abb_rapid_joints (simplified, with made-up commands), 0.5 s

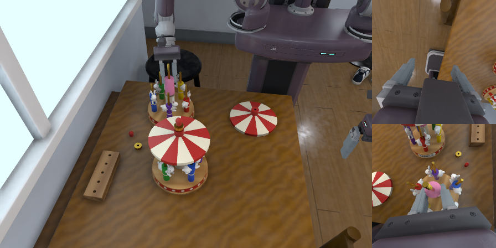R joints 96 25 54 95 61 38 9, 153 -446 164, 56 16 -81, 27 -96 0, 33. L joints -6 30 28 89 0 33 6, 466 144 235, 0 0 -100, 0 -100 0, 94. Torso joints 815. Base. Camera 982 -248 829, -67 -11 -73, -16 99 0
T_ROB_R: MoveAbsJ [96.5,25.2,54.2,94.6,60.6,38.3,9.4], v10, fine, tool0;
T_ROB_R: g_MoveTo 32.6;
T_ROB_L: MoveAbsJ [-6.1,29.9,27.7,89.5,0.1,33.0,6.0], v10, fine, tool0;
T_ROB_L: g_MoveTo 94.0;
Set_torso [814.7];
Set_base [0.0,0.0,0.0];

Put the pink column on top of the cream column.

T_ROB_R: MoveAbsJ [96.4,26.6,55.1,93.1,61.7,37.6,8.1], v20, fine, tool0;
T_ROB_R: g_MoveTo 22.9;
T_ROB_L: MoveAbsJ [-6.1,29.9,27.6,89.5,0.0,33.0,6.2], v10, fine, tool0;
Set_base [0.0,0.1,0.0];
